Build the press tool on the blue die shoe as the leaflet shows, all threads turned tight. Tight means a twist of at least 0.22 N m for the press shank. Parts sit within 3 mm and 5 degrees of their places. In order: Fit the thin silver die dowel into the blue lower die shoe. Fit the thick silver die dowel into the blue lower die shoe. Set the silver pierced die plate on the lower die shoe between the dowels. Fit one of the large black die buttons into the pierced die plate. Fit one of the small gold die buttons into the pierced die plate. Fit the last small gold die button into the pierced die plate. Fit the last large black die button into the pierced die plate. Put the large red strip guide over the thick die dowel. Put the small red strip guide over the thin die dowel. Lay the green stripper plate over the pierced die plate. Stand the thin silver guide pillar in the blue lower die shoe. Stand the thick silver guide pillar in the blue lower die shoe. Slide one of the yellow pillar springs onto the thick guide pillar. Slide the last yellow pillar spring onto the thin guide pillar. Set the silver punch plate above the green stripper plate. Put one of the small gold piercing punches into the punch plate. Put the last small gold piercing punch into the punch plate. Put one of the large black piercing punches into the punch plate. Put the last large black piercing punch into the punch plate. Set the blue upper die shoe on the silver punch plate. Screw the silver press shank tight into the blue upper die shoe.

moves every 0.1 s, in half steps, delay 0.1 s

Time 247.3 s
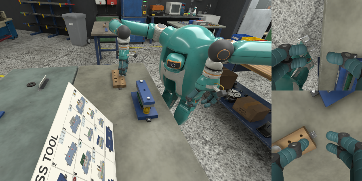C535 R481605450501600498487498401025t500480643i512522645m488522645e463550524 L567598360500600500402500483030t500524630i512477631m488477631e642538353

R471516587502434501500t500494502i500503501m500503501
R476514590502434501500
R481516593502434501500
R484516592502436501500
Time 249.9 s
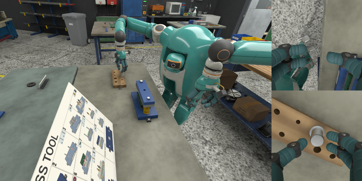C535 R473621485500600500566500425030t500477645i512523646m488523646e473551559 L567598360500600500402500483030t500524630i512477631m488477631e642538353

R500508500t500503499i500498500m500499500
Rt500507497i500496498m500497499
R500502500t500513494i500491496m500493497
Rt500515494i500488496m500489496
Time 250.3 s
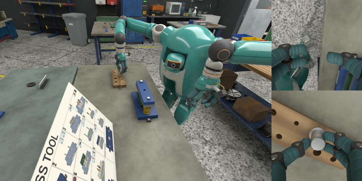C535 R473623485500600500566500425019t500483645i512518646m488518646e473552559 L567598360500600500402500483030t500524630i512477631m488477631e642538353

Ri500488496m500489496
hold
Ri500488496
hold
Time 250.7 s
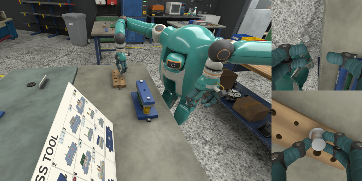C535 R473623485500600500566500425017t500484644i512518646m488517646e473552559 L567598360500600500402500483030t500524630i512477631m488477631e642538353

R500496500
R500478500
R499456497500498500500
R500442488500492500500e501474491
R501440478500484500500
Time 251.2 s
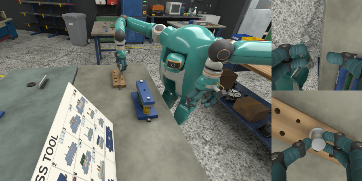C535 R473615484500600500568499427017t500484645i512518646m488517646e473548559 L567598360500600500402500483030t500524630i512477631m488477631e642538353

R502450457502470501500
R505466439500456500500
R508472426500446500500
R513474422500442500500
